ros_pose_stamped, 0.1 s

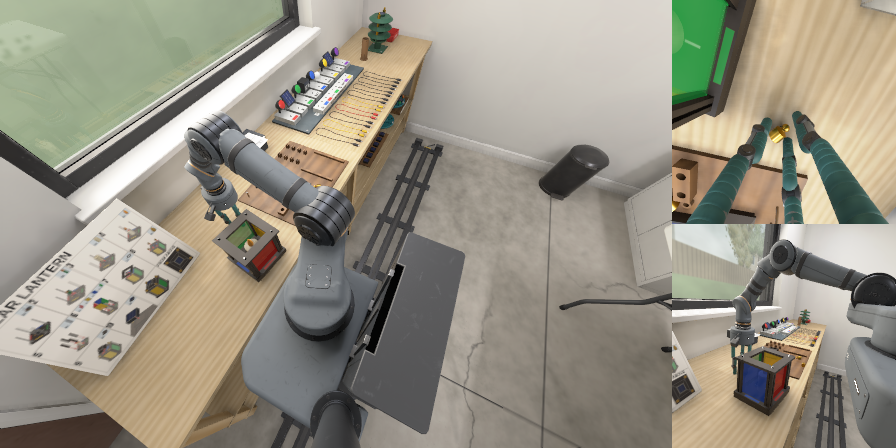R 551 -198 17, 0 0 -100, 54 84 0, 39. Base. Camera -30 107 838, 23 -48 -85, -90 -43 0
pose: {position: {x: 0.5505, y: -0.1982, z: 0.0167}, orientation: {x: -0.279, y: -0.960, z: -0.001, w: 0.002}}
gripper: {position: 0.0386}
base: {forward: 0.0000, left: 0.0000, turn_left: 0.000}

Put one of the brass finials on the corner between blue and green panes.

pose: {position: {x: 0.5504, y: -0.1984, z: 0.0169}, orientation: {x: -0.279, y: -0.960, z: -0.001, w: 0.001}}
gripper: {position: 0.0000}
base: {forward: 0.0000, left: -0.0002, turn_left: 0.000}
